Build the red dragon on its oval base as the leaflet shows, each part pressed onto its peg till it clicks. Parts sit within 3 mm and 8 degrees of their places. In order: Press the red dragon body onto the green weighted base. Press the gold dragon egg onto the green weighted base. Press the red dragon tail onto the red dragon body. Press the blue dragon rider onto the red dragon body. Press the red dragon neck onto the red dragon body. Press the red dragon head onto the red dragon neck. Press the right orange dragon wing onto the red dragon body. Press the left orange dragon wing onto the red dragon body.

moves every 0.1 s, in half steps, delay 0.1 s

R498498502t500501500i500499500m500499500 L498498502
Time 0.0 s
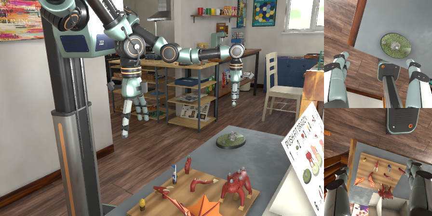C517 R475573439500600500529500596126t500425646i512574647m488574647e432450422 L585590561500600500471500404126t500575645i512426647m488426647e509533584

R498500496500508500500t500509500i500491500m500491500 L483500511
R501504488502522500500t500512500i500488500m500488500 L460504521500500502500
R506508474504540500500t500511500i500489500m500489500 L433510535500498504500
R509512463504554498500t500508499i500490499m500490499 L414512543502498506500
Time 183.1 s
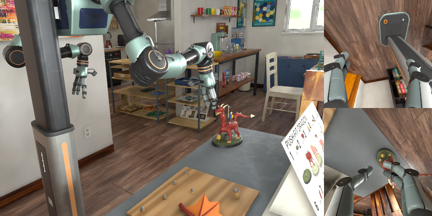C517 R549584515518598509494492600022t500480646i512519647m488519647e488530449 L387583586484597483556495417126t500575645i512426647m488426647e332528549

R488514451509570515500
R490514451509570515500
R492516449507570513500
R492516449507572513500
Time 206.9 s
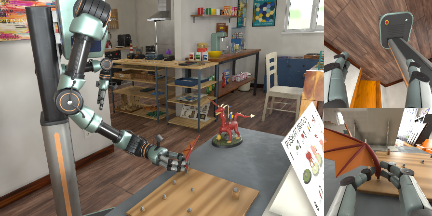C517 R515624467586512450450493414007t500488645i512512647m488512646e412562476 L407605611479597490524495403126t500575645i512426647m488426647e343550594

hold
hold
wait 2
R500504500502502498500
R502508500502504498500
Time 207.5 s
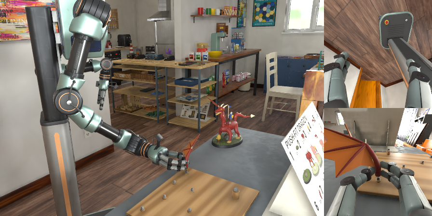C517 R515624467586512450450493414007t500488645i512512647m488512646e412562476 L407605611479597490524495403126t500575645i512426647m488426647e343550594

R502510500
R502510500
R500508500
R500508500
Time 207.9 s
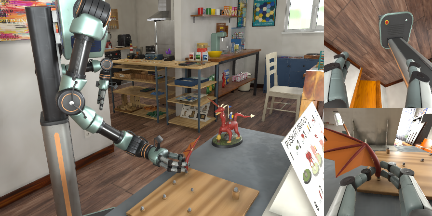C517 R515626467585511448449494414007t500488645i512512647m488512646e414563477 L407605611479597490524495403126t500575645i512426647m488426647e343550594

R500508500
R500510500
hold
Rt500518492i500484493m500482491
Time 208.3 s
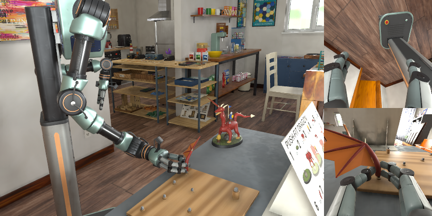C517 R515627467585510448449494414007t500488645i512511647m488512646e415563477 L407606611479597490524495403126t500575645i512426647m488426647e343550594

hold
hold
R498506500
R498504502
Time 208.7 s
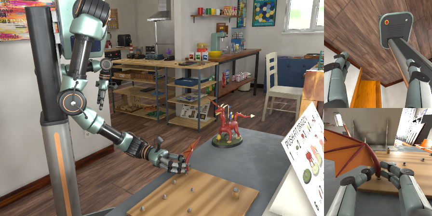C517 R515627467585510448449494414007t500487645i512511647m488512646e415563477 L407606611479597490524495403126t500575645i512426647m488426647e343550594

R498504500
hold
R496504498
R498504498
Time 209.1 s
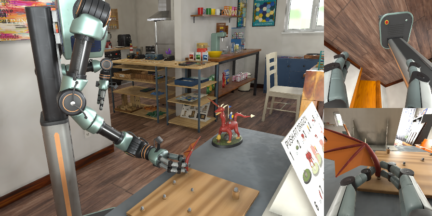C517 R515627467585511448449494414007t500487645i512511647m488512646e414563477 L407606611479597490524495403126t500575645i512426647m488426647e343550594

R500504496
hold
hold
R500506498
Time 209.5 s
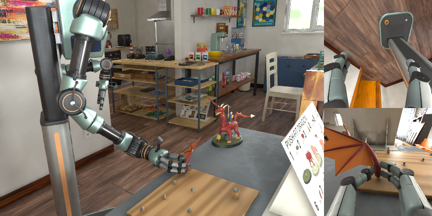C517 R515627467585511448449495414007t500487645i512511647m488511646e415563477 L407606611479597490524495403126t500575645i512426647m488426647e343550594

hold
R502504498
hold
R502504500
hold
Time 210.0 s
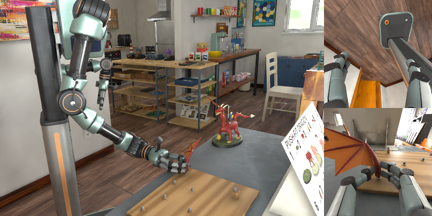C517 R516627467585511448449495414007t500487645i512511647m488512646e415563477 L407606611479597490524495403126t500575645i512426647m488426647e343550594

R502504500
hold
hold
R502504502
hold
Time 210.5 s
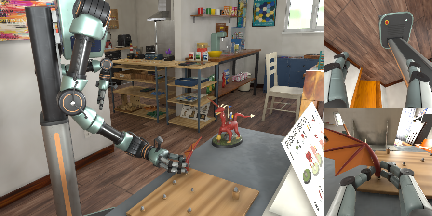C517 R516627467585511448449494414007t500487645i512511647m488512646e415563477 L407605611479597490524495403126t500575645i512426647m488426647e343550594

R500504502
hold
R498504500
R496504500
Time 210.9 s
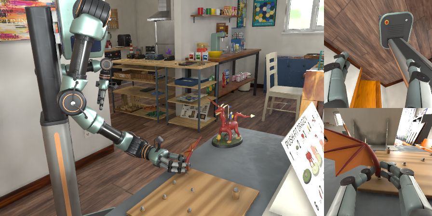C517 R516627467585511448449494414007t500487645i512511647m488512646e415563477 L407605611479597490524495403126t500575645i512426647m488426647e343550594

hold
Rt500519491m500484493
hold
hold
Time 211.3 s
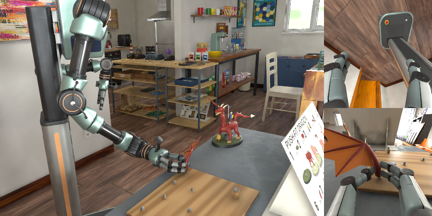C517 R515627467585511448449495414007t500487645i512511647m488512646e414563477 L407606611479597490524495403126t500575645i512426647m488426647e343550594

R498498500
R498490500
R500484500
R500486500
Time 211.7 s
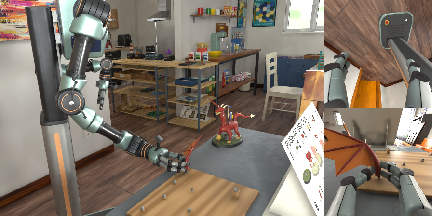C517 R515625467585511448449494414007t500487645i512511647m488512646e413563477 L407605611479597490524495403126t500575645i512426647m488426647e343550594

R500492500
R500496500
hold
hold
hold
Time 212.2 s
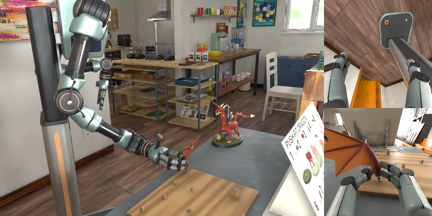C517 R515624467585511448449494414007t500487645i512511647m488512646e412562476 L407605611479597490524495403126t500575645i512426647m488426647e343550594

R498504498502496498500
R496508498502494498500
R498510498500494500500
R500510498
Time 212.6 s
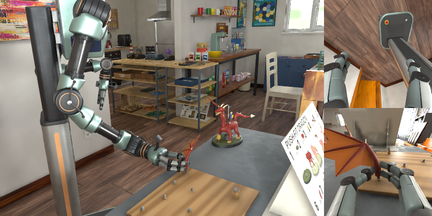C517 R515625467587511451452495413007t500487645i512511647m488512646e412562475 L407605611479597490524495403126t500575645i512426647m488426647e343550594

R500508500
R500506502
R500508502
R500510500
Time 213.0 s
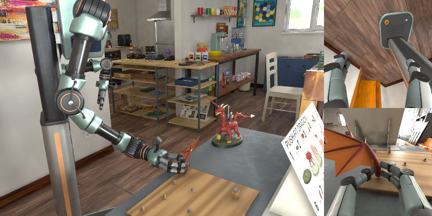C517 R515627467587511452452495412007t500487645i512511647m488512646e414563476 L407605611479597490524495403126t500575645i512426647m488426647e343550594

hold
hold
hold
R498506500
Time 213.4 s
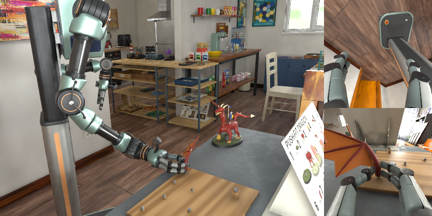C517 R515627467587510452452495413007t500487645i512511647m488512646e414563476 L407606611479597490524495403126t500575645i512426647m488426647e343550594

R498504502
R498504500
hold
R498504498
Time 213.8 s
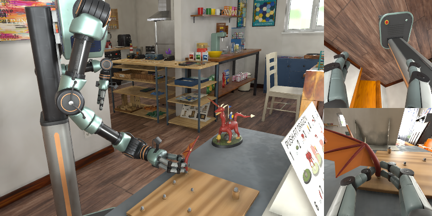C517 R515627467587511452452495412007t500487645i512511647m488512646e413563476 L407606611479597490524495403126t500575645i512426647m488426647e343550594

hold
R498504496
R500504496
hold
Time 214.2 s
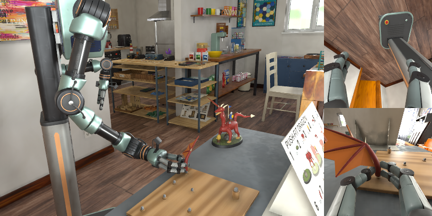C517 R515627467587511452452495412007t500487645i512511647m488512646e413562476 L407606611479597490524495403126t500575645i512426647m488426647e343550594

hold
hold
R502504498
hold
R502504498
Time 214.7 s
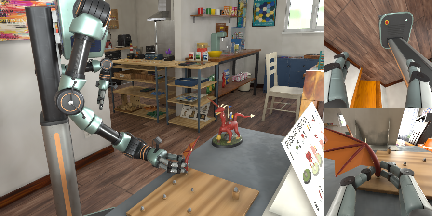C517 R515627467587511452452495412007t500487645i512511647m488512646e414562476 L407606611479597490524495403126t500575645i512426647m488426647e343550594

R502504500
hold
R502504500
hold
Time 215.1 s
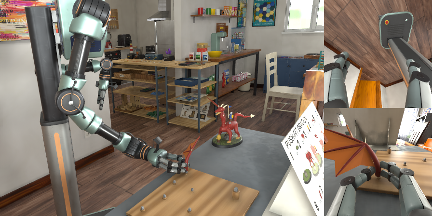C517 R515627467587511452452495413007t500487645i512511647m488512646e414563476 L407606611479597490524495403126t500575645i512426647m488426647e343550594

hold
R502504502
hold
R500504502
R498504502
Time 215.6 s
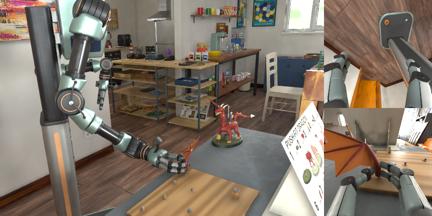C517 R515627467587511452452495413007t500487645i512511647m488512646e414563476 L407605611479597490524495403126t500575645i512426647m488426647e343550594

R496504502
R496504500
hold
hold
